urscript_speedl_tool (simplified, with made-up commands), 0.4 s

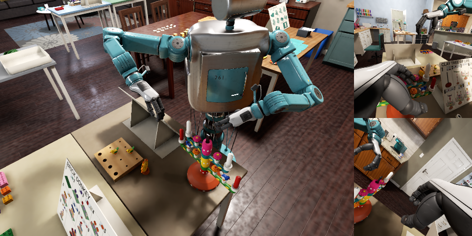R -96 484 556, 16 96 -21, 62 -26 -74, 38, tips 15 20 125, 21 73 125, 4 73 125. L 179 586 621, -48 71 52, 74 0 67, 62, tips 15 -8 124, 21 -85 125, 4 -85 125. Base. Camera 1628, -2 67 74, 100 3 0

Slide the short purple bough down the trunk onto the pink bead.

right: speedl(in_tool([0.000, 0.000, 0.000, 0.00, 0.00, 0.00]), a=5)
right: rq_move(155)
right: set_thumb([0.000, 0.000, 0.000])
right: set_index([0.000, 0.000, 0.000])
right: set_middle([0.000, 0.000, 0.000])
left: speedl(in_tool([0.024, 0.025, 0.244, -0.27, -0.13, 0.44]), a=5)
left: rq_move(90)
left: set_thumb([0.000, 0.000, 0.000])
left: set_index([0.000, 0.000, 0.000])
left: set_middle([0.000, 0.000, 0.000])
set_base([0.000, 0.000, 0.000])
